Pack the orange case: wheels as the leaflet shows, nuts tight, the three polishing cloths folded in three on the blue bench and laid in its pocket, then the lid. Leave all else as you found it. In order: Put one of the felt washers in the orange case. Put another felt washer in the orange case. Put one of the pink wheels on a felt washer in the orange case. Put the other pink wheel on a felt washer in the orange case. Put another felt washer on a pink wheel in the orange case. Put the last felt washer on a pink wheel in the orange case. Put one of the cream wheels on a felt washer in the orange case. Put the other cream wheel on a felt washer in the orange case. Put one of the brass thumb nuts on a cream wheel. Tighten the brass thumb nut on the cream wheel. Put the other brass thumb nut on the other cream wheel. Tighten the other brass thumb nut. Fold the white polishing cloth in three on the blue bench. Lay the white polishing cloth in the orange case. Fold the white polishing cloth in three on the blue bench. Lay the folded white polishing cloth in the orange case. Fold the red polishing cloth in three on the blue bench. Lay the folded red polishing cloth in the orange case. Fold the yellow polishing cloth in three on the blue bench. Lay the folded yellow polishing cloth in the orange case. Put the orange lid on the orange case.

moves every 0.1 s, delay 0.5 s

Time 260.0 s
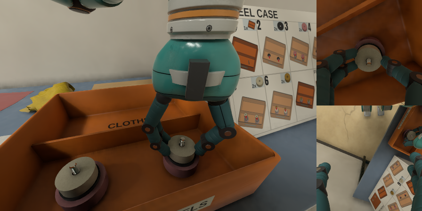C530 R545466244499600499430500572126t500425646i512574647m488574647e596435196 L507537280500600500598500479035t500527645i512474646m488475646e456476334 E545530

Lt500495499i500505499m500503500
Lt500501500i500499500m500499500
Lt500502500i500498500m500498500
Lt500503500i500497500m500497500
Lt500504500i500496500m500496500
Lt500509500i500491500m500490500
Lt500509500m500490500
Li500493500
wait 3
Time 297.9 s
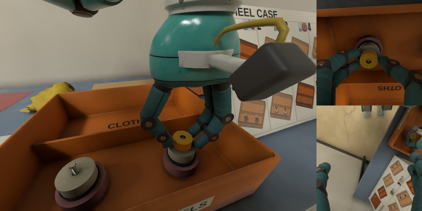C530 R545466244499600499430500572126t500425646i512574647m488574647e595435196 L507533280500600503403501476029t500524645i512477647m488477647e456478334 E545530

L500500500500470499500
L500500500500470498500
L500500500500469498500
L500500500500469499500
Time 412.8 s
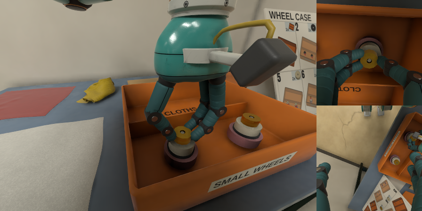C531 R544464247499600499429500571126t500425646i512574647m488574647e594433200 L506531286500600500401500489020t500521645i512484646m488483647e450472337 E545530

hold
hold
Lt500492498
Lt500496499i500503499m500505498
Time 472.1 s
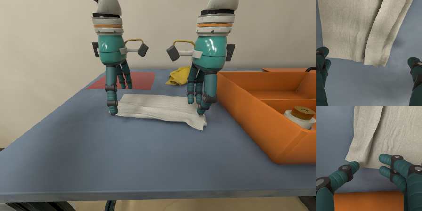C532 R519537310500600499497501600032t500475646i512524646m488524647e586462280 L469536322500600500502500400122t500570646i512431648m488431647e407473280 E500532

R501500510 L500500508499502500500t500494500i500511500m500512500
R501500510500502500500 L500500508500502500500t500493500i500511500m500512500
R500500510500503500500 L500500508500502500500t500492500i500511500m500512500
R500500510 L500500508500502500500t500491500i500512500m500512500
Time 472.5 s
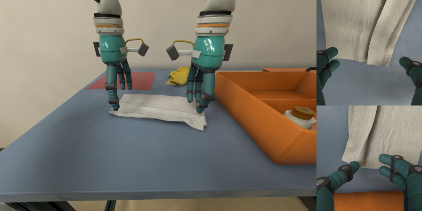C532 R519537313500600499499501600032t500475646i512524646m488524647e585462281 L469536324500600500500500400097t500558646i512444647m488445647e409473281 E500532

R500500510500502500500 L501500508500503500500t500491500i500512500m500512500
R500500510500502500500 L501501508t500491500i500512500m500512500
R501500511500502500500 L500501508500502500500t500491500i500507500m500505500
R501500510500503500500 L500502508499503500500t500488500i500506500m500505500
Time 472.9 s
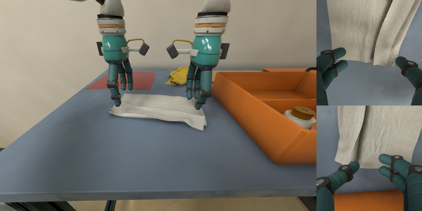C532 R520537317500600499502501600032t500475646i512524646m488524647e584463281 L469536327500600499498499400079t500552646i512455647m488457647e410473281 E500532

R500501509 L501502507t500488500i500505500
R500503509500502500500 L500503506500502500500t500495500i500502500m500501500
R500504509500502500500 L500504506t500494498i500507498m500506498
R500505508500502500500 L500506505500501500500t500496500i500501500m500501500
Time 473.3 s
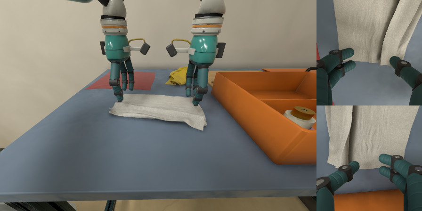C532 R520537321500600499505501600032t500475646i512524646m488524647e581463282 L469536331500600499494499400055t500542646i512469647m488471647e413473282 E500532

R500506507 L501507505500501500500t500493499i500505499m500504499
R501507506500501500500 L500506504500501500500t500488497i500508498m500508498
R501507505 L500506503500501500500t500499500i500498500m500499500
R500506504500501500500 L500505502500501500500i500496501
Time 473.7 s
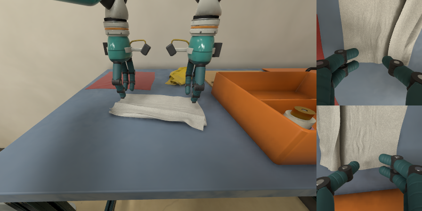C532 R520538326500600499509501600032t500475646i512524646m488524647e579465283 L469538334500600498490498400037t500530646i512475647m488475647e417473283 E500532

R500505503 L500504502500501500500
R500503502500501500500e499498500 L500503502m500497501
R500502501
R500501501 L500501500
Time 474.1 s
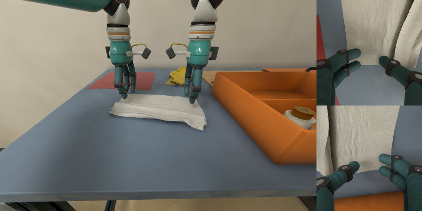C532 R520540328500600498511502599032t500475646i512524646m488524647e577466283 L469540336500600498489498401026t500523644i512480646m488480646e418474283 E500532

hold
hold
L500501500
R500503500 L500503500
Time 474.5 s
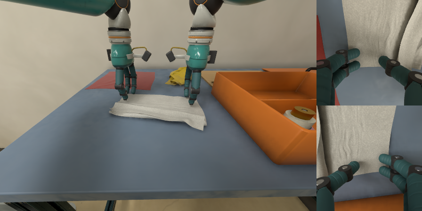C532 R520542330500600498512502599032t500475646i512524646m488524647e576467284 L469542337500600498488498401031t500524645i512476647m488477646e419475283 E500532

R500506500 L500506500
R500507500 L500507500
R500505500 L500505500
R500505500 L500505500
L500504500
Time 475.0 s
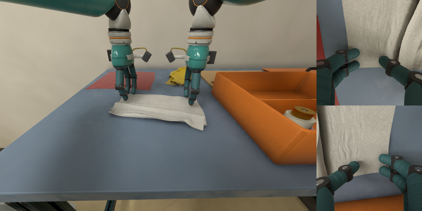C532 R520543330500600498512502599032t500475646i512524646m488524647e576467284 L469542337500600498488498401031t500524645i512476647m488476646e419476283 E500532

Li500498501
R500503499 Lm500498501
Ri500502501 L500503499
Li500497501
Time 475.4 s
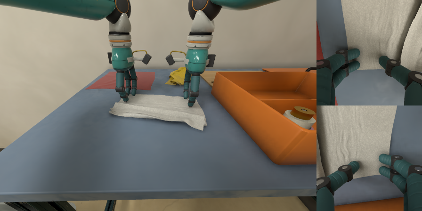C532 R520545330500600499512501599032t500475646i512523646m488524646e575468284 L469544338500600498488498401030t500524645i512477646m488477646e420476283 E500532

hold
L500503500m500498501
Rm500501501 Li500497501
Lm500497501
Rt500505500i500498501m500497501 Lt500497500i500502501m500502501
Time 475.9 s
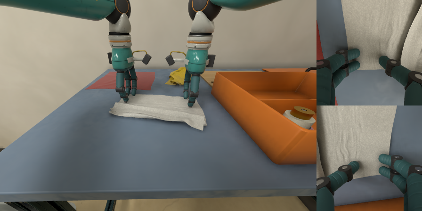C532 R520545330500600499512501599031t500475646i512523646m488524646e575468284 L469544338500600499488499401031t500524645i512477646m488477646e419476284 E500532

R500502500500500500500i500496501m500496501 L500502500t500496501i500504501m500504501
Rt500506499m500496500
R500503499500500500500t500506500i500495500m500495500 L501503499500501500500t500496500i500505500m500505500
Rt500505500i500495500m500495500 Lt500494500i500505500m500505500
R500503499500500500500t500504500i500495500m500495500 Lt500494500i500505500m500505500
Rt500505500i500495500m500495500 Lt500495500i500505500m500505500
Rt500505500i500495500m500495500 Lt500494500i500505500m500505500
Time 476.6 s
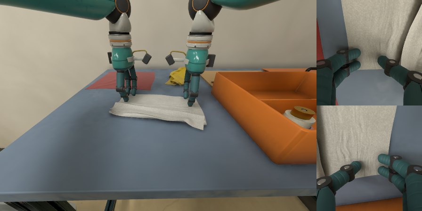C532 R520544331500600500512500599025t500479646i512521647m488521647e576468284 L469543338500600499488499401026t500522646i512479647m488479647e419476284 E500532

Rt500505500i500495500m500495500 Lt500494500i500505500m500505500
Rt500505500i500495500m500495500 L499503500t500495500i500505500m500505500
R501504499t500505500i500495500m500495500 Lt500495500i500505500m500505500
Rt500505500i500495500m500496500 Lt500495500i500505500m500504500
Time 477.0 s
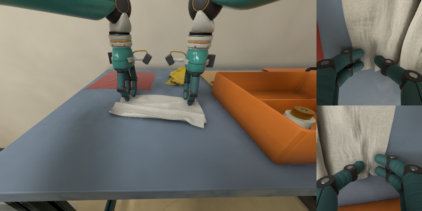C532 R520545330500600501512499599015t500484645i512516647m488516646e576468284 L470544338500600499487499401014t500516646i512484647m488484647e419476283 E500532

R501504500t500505500i500495500m500496500 L500504500t500495500i500505500m500505500
Rt500505500i500495500m500495500 Lt500495500i500505500m500505500
Rt500505500i500495500 Lt500495500i500505500m500505500
Rt500501500i500494500m500494500 Lt500500499i500506500m500506500
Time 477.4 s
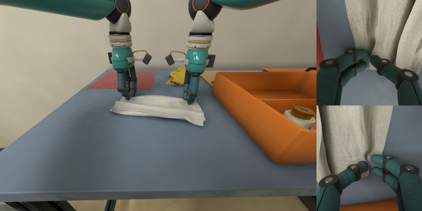C532 R520545330500600501512499599003t500490645i512510646m488509646e576468284 L470544337500600499487499401001t500509646i512491646m488491646e419476283 E500532

Rt500501499i500493499m500493499 Lt500497499i500502499m500503499
R500504500t500506497i500496498m500496498 L499504501t500492496i500505497m500506497
Rt500511496i500494497m500494497 Lt500488495i500506496m500507496
Rt500513495i500493496m500493496 L499503500i500506497m500507497
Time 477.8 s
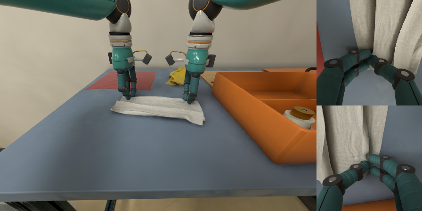C532 R520544330500600501512499599000t500492647i512507647m488507647e576468284 L470543337500600499487499401000t500506646i512495647m488493647e419476284 E500532

R501503500
R501503500
hold
hold
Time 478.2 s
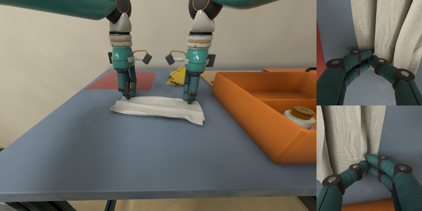C532 R520544331500600501513499599000t500491647i512505648m488505647e576468284 L470544338500600499487499401000t500506646i512497646m488495647e420476284 E500532

hold
L500503500
R501504500 L500504500
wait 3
Rt500516492i500488494m500488494 Lt500489494i500509496m500509496
Rt500522487i500483491m500483491 Lt500483490i500514493m500514493
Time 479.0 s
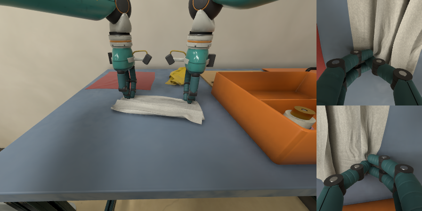C532 R520544330500600501512499599000t500493646i512506647m488506647e576468284 L470544337500600499487499401000t500502644i512498646m488497646e419476283 E500532

Rt500523487i500482491m500482491 Lt500482489i500515492m500515492
L499503500t500482489
R501502499 L499501500
R501499499 L499498500
R501496499 L499494500
R500492499 L500491500
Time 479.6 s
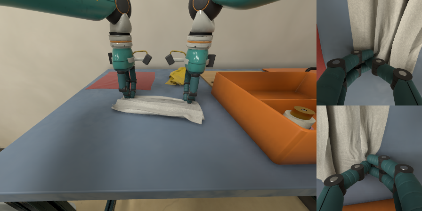C532 R520544330500600501512499599000t500495646i512505647m488506647e576468284 L470544337500600499487499401000t500499643i512499645m488499645e419477284 E500532

R500491498i500490494 L500490498
R500491497 L500491497
R500491497 L500491497
R500492497 L500492497500500500500
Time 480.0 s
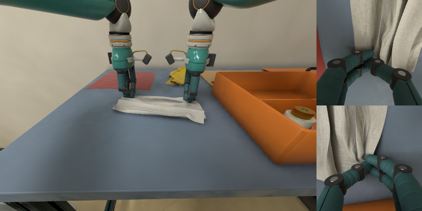C532 R520543330500600501512500599000t500496645i512498644m488506647e577467284 L469543337500600499487499401000t500499643i512500645m488499645e419476283 E500532

R500496498 L500495498
Lt500503501i500498501m500499501
Lt500505501i500497501m500497501
Lt500506501i500496501m500497501
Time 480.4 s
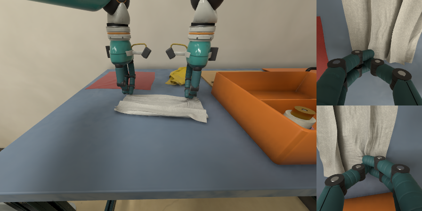C532 R520539329500600501512499599000t500496645i512497644m488506647e578465283 L469538336500600499487499401000t500499643i512500645m488499645e418474283 E500532

Li500497501
Lt500503501i500498501
Lt500502500m500499500
hold
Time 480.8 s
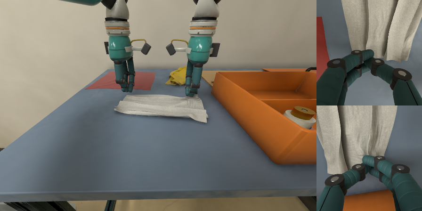C532 R520538329500600501512499599000t500496645i512497644m488506647e578464283 L469537336500600499487499401000t500500644i512499646m488498646e417473283 E500532

hold
L501501500t500505501i500495501m500496501
L501501500500499500500t500514502i500486502m500487502
L501501500t500523502i500477502m500478502
L501501500500499500500t500524502i500477502m500477502
L502502500499498500500t500515500m500485500
L502502500499498500500t500506501i500493500m500493500
R500501500 L503502500500498500500
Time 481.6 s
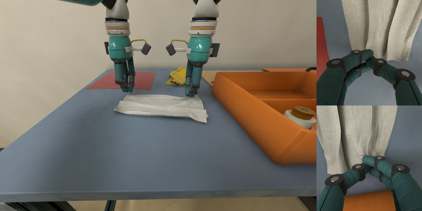C532 R520538329500600500512500599000t500496645i512497644m488506647e578464283 L470537336500600499487499401000t500503642i512498645m488497645e417473283 E500532

L503502500500498500500t500499501i500500499m500500499
L502502500500498500500m500501500
L502503500500498500500i500501500
L502504500499498500500t500499500i500501500
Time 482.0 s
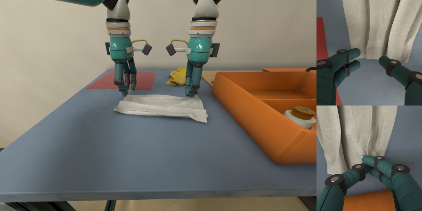C532 R520538329500600500512500599000t500496645i512497644m488506647e578464283 L470538336500600498490498401036t500527645i512474648m488475647e418473283 E500532

L501504500499498500500
L500505500500498500500t500499500i500501500m500501500
L500505500500498500500
L501505500
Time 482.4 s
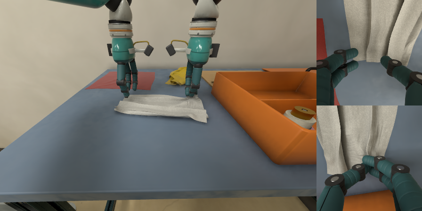C532 R520538329500600500512500599000t500496645i512497644m488506647e578464283 L471538336500600499493498400036t500527646i512474647m488474647e419474284 E500532

L501505500500499500500
L500504500
L500502500500499500500
hold
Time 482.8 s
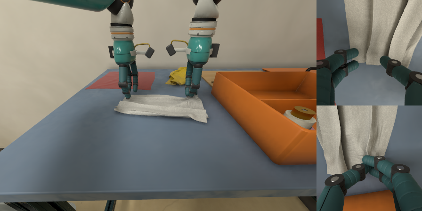C532 R520538329500600500512500599000t500496645i512497644m488506647e578464283 L472540336500600498496498400034t500526646i512475647m488475647e420474284 E500532

hold
hold
L500502500
L500506500
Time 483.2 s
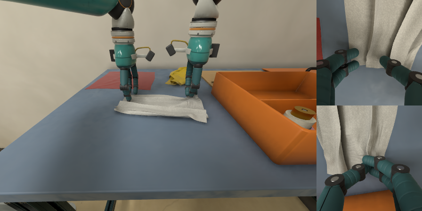C532 R520538329500600500512500599000t500496645i512497644m488506647e578464283 L472542336500600498497498400033t500526646i512475647m488475647e420475284 E500532

L500507500
L500507500
L500506499
Lm500499500
L499504499i500499500
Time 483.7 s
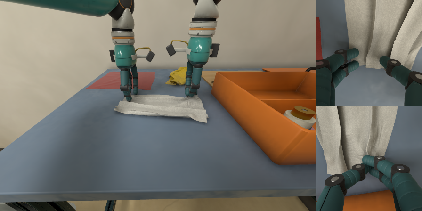C532 R520538329500600500512500599000t500496645i512497644m488506647e578464283 L472542336500600498498498400033t500526646i512475647m488475647e420476284 E500532

hold
hold
L500503499i500499501m500498501
hold
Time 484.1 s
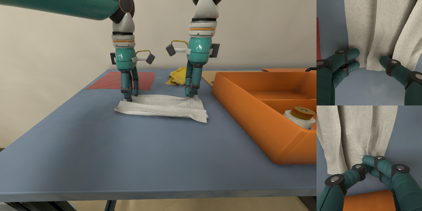C532 R520538329500600500512500599000t500496645i512497644m488506647e578465283 L472544336500600499498499400032t500526646i512476646m488476646e420477284 E500532

Li500499501
hold
Lm500498501
hold
Lt500492500i500507501m500507501
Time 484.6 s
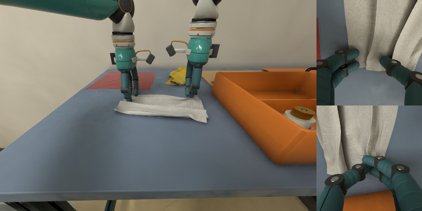C532 R520538329500600500512500599000t500496645i512497644m488506647e578465283 L472544336500600498498498400033t500526646i512476646m488476646e420476284 E500532

Lt500498499i500501500m500501500
Lt500494498i500504499m500504499
L499503499t500495500i500505500m500505500
Lt500497501i500504501m500504501
Lt500498501i500503501
L500503499t500497500i500504500m500504500
L500504499i500502499m500502499
Lt500493498i500504499m500504499
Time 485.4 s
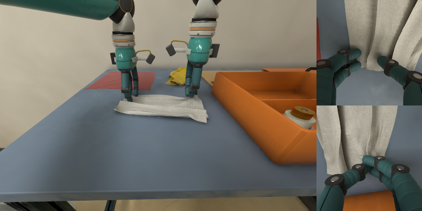C532 R520538329500600500512500599000t500496645i512497644m488506647e578465283 L472544336500600498498498400024t500521644i512480646m488480646e420477284 E500532

Lt500493498i500504499m500504499
Lt500494498i500504499
Lt500496499m500503500
Li500502500
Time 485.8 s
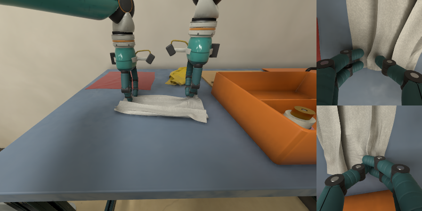C532 R520538329500600500512500599000t500496645i512497644m488506647e578464283 L472544336500600498498498400017t500518645i512484646m488484646e420476284 E500532

hold
hold
Lt500501501i500500501m500500501
Lt500502501i500499501m500499501
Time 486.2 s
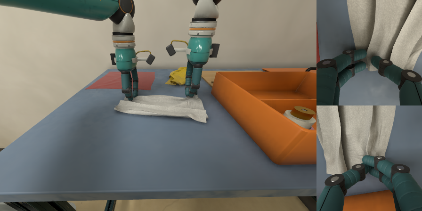C532 R520538329500600500512500599000t500496645i512497644m488506647e578464283 L472544336500600498498498400005t500510643i512489645m488488645e420477284 E500532

L499503500t500499500i500501500m500501500
L499504500t500496499i500503500m500503500
hold
L499504499500500501500i500502500m500502500
Lt500497499i500502500m500502500
hold
Lt500497499
hold
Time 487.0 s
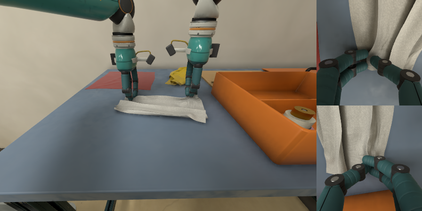C532 R520538329500600500512500599000t500496645i512497644m488506647e578464283 L472544336500600498498498400000t500509644i512492645m488491645e421477284 E500532

Lm500502500
Li500501500
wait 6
R500498500t500519489i500492496 L499502500t500492497i500505498m500506498
R500495500m500483492 L499499499t500488494i500508496m500509496
R499492500500499500500t500518490i500493496 L499494499t500488494m500510496
R499490501m500484492 L499489499t500488494i500507497
R500488501500498500500 L500485498501502499500
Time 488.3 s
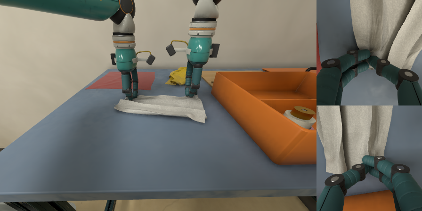C532 R520538329500600500512500599000t500496645i512497644m488506647e578464283 L472544336500600498498498400000t500507643i512494645m488492645e421477284 E500532

R501486500499498500500t500517490i500493496 L500483496501504499500
R500483496499498500500m500484493 L499480495500504500500i500507497
R500482493500498500500t500517491 L499478493500504500500m500511495
R500482490500498500500 L499478490
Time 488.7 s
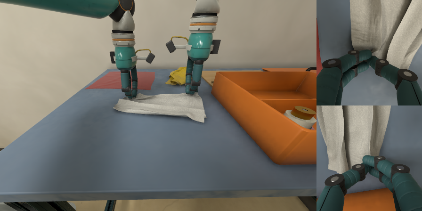C532 R520535329500600500511500599000t500496645i512498644m488506647e578463283 L472541336499600498498498400000t500505643i512496644m488492645e420475284 E500532

R499481489500498500500e506486497 L499478487500500500500m500512495
R499480489500498500500 L498478486500498500500
R500481489499498500500 L498478485500498500500t500490495
R500481489499498500500 L498478485500498500500
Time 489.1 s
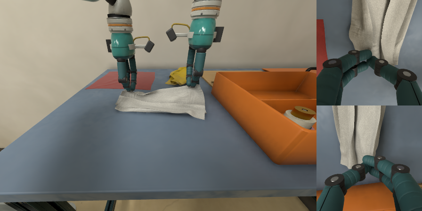C532 R520528327500600500508500600000t500496645i512498644m488506647e579459283 L471533333500600499492499400000t500504643i512496644m488492646e416471283 E500532

R499480489 L498478485500498500500
R499480489500498500500 L499479486500498500500i500505498
R500480489500498500500 L498479485499498500500
R500481488 L498479485499498500500
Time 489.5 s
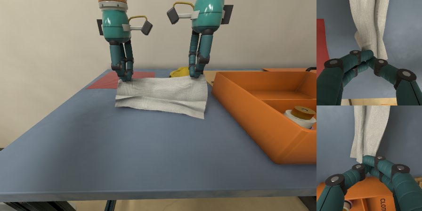C532 R520519323500600500505500600000t500496645i512498644m488506647e582454281 L471523327500600500494500400000t500504642i512498643m488492646e411466282 E500532

R499481488500499500500 L499478485500498500500
R498482487 L499479484
R499482487499499500500 L498479484500499500500
R499481487499498500500e502487495 L498479484
